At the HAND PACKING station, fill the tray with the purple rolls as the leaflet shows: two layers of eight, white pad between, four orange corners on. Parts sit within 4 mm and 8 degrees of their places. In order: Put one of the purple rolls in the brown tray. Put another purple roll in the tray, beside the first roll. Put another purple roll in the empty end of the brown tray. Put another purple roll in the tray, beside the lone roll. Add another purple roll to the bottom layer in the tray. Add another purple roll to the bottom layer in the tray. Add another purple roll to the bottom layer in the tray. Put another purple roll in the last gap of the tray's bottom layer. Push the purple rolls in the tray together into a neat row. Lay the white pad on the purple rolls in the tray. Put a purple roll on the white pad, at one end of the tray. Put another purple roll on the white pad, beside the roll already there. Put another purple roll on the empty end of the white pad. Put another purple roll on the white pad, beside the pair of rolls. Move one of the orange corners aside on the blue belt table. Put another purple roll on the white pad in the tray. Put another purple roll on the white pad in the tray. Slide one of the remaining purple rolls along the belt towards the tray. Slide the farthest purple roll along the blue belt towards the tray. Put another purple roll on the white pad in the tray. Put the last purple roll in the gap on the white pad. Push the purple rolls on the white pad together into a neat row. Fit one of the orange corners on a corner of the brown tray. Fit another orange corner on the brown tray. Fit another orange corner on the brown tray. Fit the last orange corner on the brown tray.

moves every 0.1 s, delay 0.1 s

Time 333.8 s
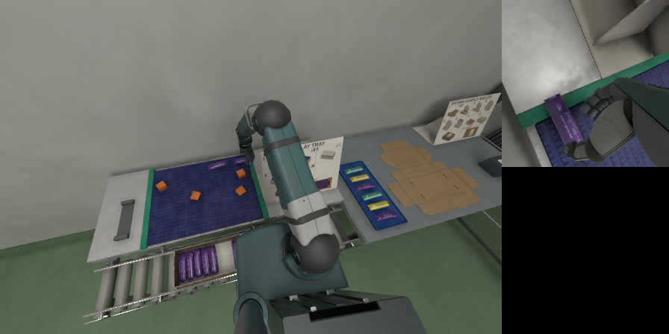C556 R487691405462582544552558437051t515513624i521580625m504580625e509571340 E493556

R490444497507469503500
R488442497508465502500
R488443497508464501500
R487442497509464500500
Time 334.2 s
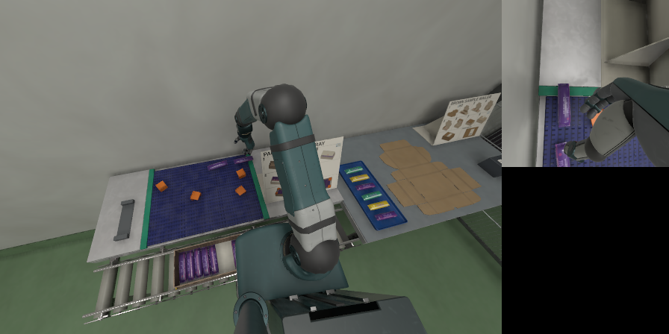C556 R481666403443576530572564473051t515514624i521580625m504579625e513554329 E493556

R487442497510464499500
R486442497510464498500
R485443497510464497500
R485444498510466496500
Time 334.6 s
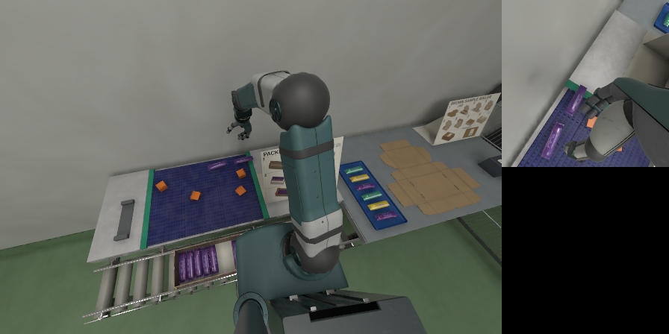C556 R475641401434575507574563524051t515514624i521580625m504579625e517542316 E493556

R486448497510469496500
R489460497508475496500
R492473498505483497500
R495487499503491498500
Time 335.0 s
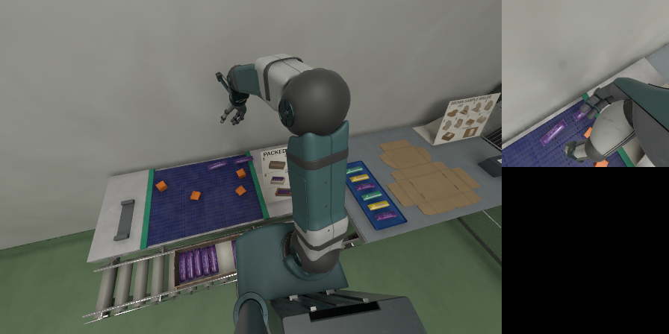C556 R471621400440579490560553560051t515514624i521580625m504579625e519536307 E493556

R497496500
hold
hold
hold
B499500497
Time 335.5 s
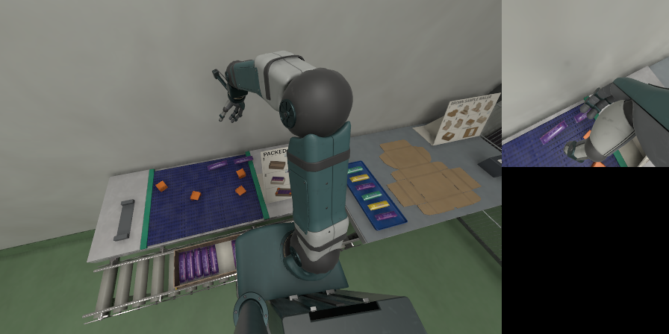C556 R470619399441580488557551564051t515514624i521580625m504579625e519536306 E493556

B497500490
B494500482
B491500476
R501500500 B489500470
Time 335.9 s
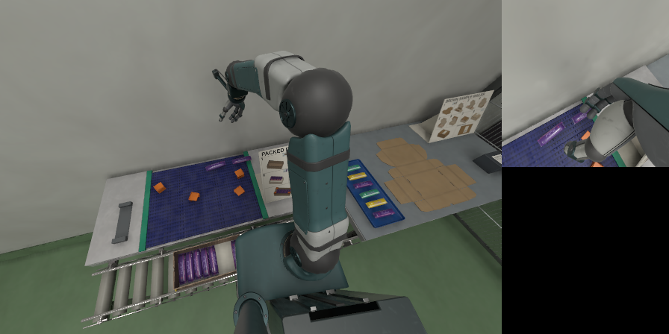C556 R470619399441580488557551564051t515514624i521580625m504579625e519536306 E493556

R501500500500501500500 B487500463
B485501456
B483501450
B481501446
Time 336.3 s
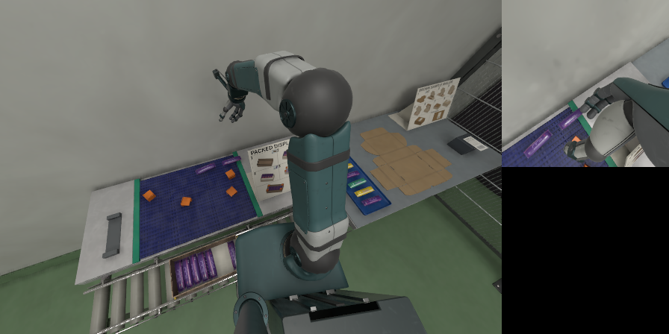C556 R470619399441580489558551564051t515514624i521580625m504579625e519536306 E493556

B479501441
R501499500 B477501436
B476502432
R501500500 B475502427
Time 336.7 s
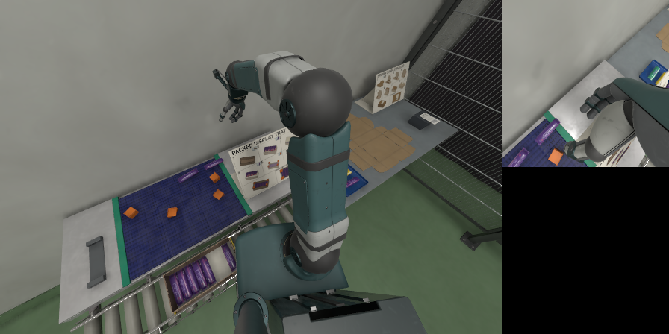C556 R470619399441580489558551564051t515514624i521580625m504579625e519536306 E493556

B474502425
B473502423
B472502420
B471502418
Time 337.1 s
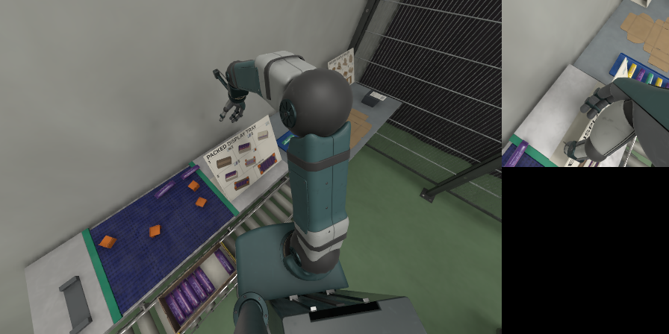C556 R470619399441580489558551564051t515514624i521580625m504579625e519536306 E493556

B470502417
B470503416
B471503417
B471503419
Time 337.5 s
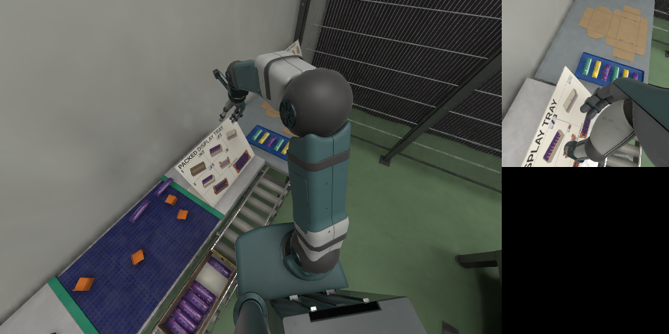C556 R470619399441580489558551564051t515514624i521580625m504579625e519536306 E493556

B472502421
B472502422
B473502424
B474502426
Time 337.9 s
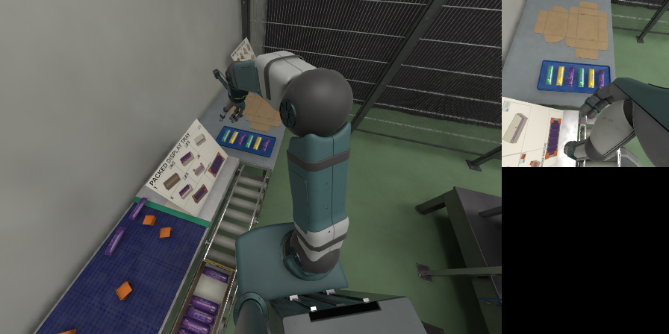C556 R470619399441580489558551564051t515514624i521580625m504579625e519536306 E493556

B476502430
B477502435
B478502439
B480502443
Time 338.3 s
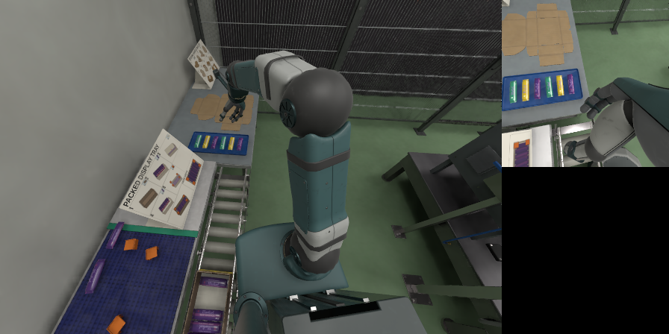C556 R470619399441580489558551564051t515514624i521580625m504579625e519536306 E493556

B482502450
B484502455
R499500500 B486501461
B489501467
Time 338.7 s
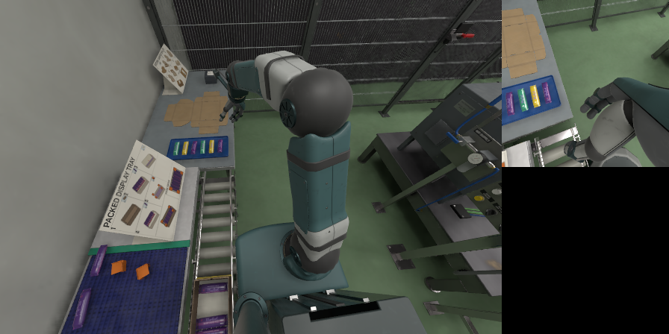C556 R470619399441580489558551564051t515514624i521580625m504579625e519536306 E493556

B491501473
B493501479
R500500500 B496501486
R499500499 B498501493
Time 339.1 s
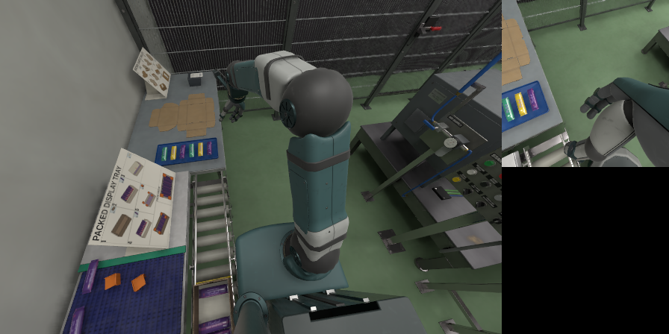C556 R470619399441580489558551564051t515514624i521580625m504579625e519536306 E493556

B499501499
B500501506
B501501515
B500501523
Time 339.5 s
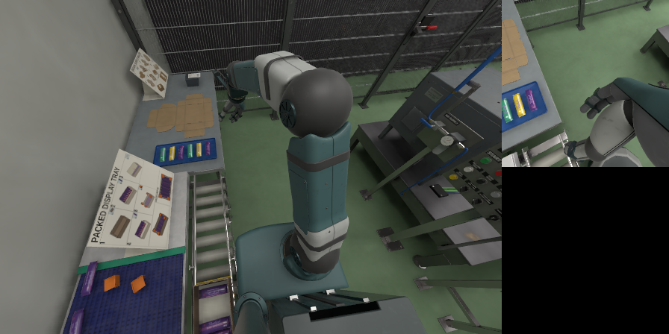C556 R470619399441580489558551564051t515514624i521580625m504579625e519536306 E493556

R499500500500499500500 B500501530
B500501538
B500501545
R500500500 B500501550
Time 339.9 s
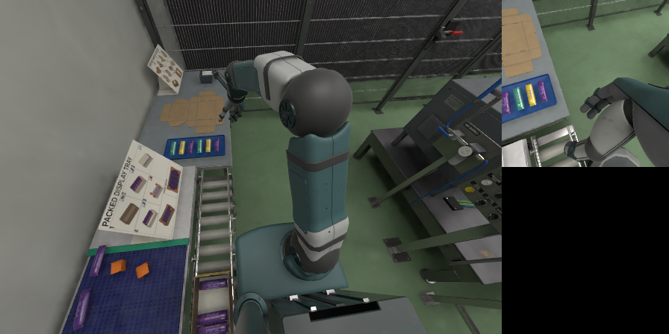C556 R470619399441580488557551564051t515514624i521580625m504579625e519536306 E493556

B500501556
B500501561
R499500500 B499501566
B499501570
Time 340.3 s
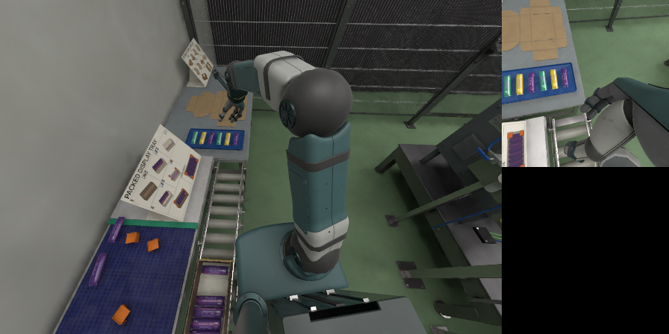C556 R470619399441580488557551564051t515514624i521580625m504579625e519536306 E493556

B499501576
B500501578
B499501579
B499501580
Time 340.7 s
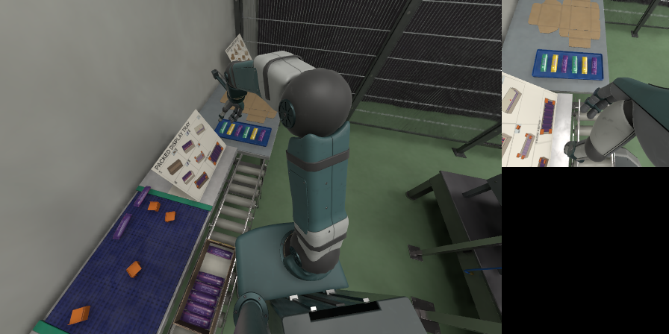C556 R469619399441580488557551564051t515514624i521580625m504579625e519536306 E493556

R500499499 B499501583
B499501584
B499501582
B499502582
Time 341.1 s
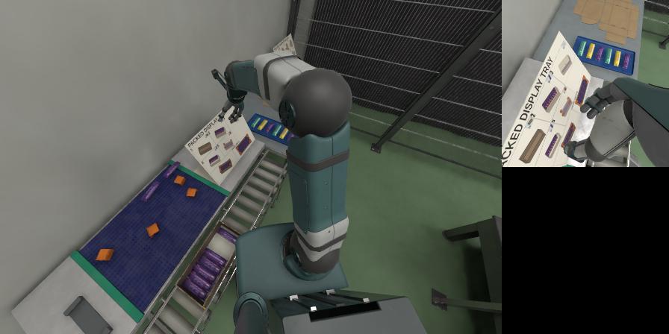C556 R469619399441580488557551564051t515514624i521580625m504579625e519536306 E493556

B499502580
B499502577
B499502574
B498502570
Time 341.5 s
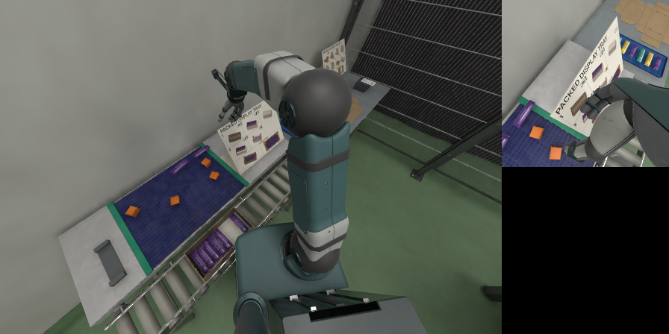C556 R469619399441580488557551564051t515514624i521580625m504579625e519536306 E493556

R501500500 B498502566
B499502562
B499502556
B498502549
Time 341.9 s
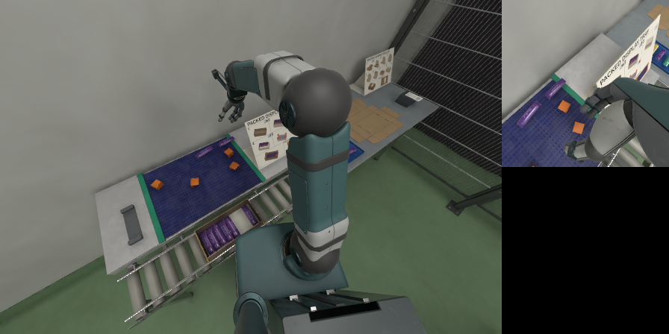C556 R469619399441580488557551564051t515514624i521580625m504579625e519536306 E493556

B498502543
B498502538
R501500500 B498502531
B498502524
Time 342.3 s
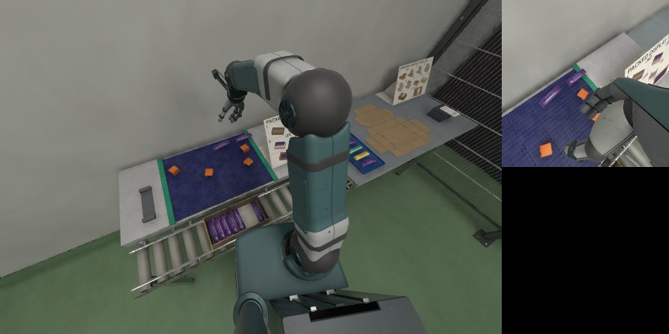C556 R469619399441580488557551564051t515514624i521580625m504579625e519536306 E493556

B498502517
R501500501 B499503509
hold
hold
